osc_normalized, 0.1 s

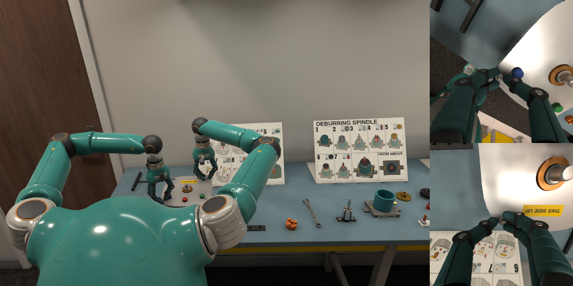R 538 -151 148, 1 -1 -100, -4 100 -1, 8, tips 0 -15 147, 12 10 146, -12 10 146. L 394 6 149, 0 -1 -100, 61 -79 1, 4, tips 0 11 146, 12 -11 147, -12 -10 147. Base. Camera -464 -270 828, 89 6 -46, 4 -100 -6

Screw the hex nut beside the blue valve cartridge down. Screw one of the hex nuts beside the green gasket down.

[0.000, 0.000, 0.000, 0.013, -0.005, -0.335, 1.00, 0.000, 0.011, -0.005, 0.000, 0.000, 0.000, 0.000, 0.000, 0.000, -0.004, -0.004, 0.000, -0.003, 0.004, -0.324, 0.94, 0.000, 0.000, 0.000, 0.000, 0.000, 0.000, 0.000, 0.000, 0.000, 0.000, 0.000, 0.000]
